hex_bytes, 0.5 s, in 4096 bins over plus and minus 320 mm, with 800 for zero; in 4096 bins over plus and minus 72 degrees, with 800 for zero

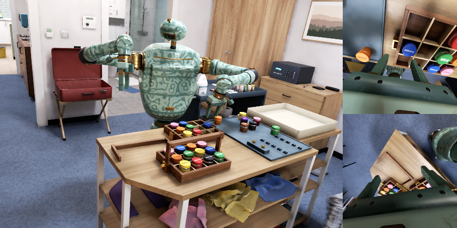R -198 343 1241, 6 98 -19, 7 19 98, 110. L 285 506 1418, -14 97 18, -84 -2 -55, 59. Base. Camera 617, 3 35 94, 100 -10 0

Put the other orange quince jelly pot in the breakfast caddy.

80080080080080080000070756D87B6FF70A4C4759800800800
